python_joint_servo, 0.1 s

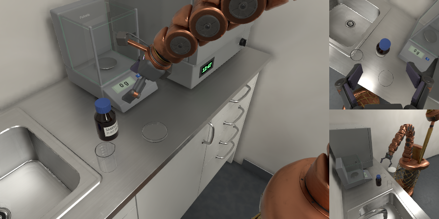R joints -20 3 3 28 -16 6 174, 598 180 1147, 61 20 -77, 53 -82 21, 96. Torso joints 640. Camera 170 559 1558, 47 -58 -66, -77 -64 1
arm.servo_j([-0.348, 0.053, 0.045, 0.497, -0.274, 0.102, 3.030])
arm.gripper.move(0.096)
torso.move(0.640)

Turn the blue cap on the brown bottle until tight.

finish()
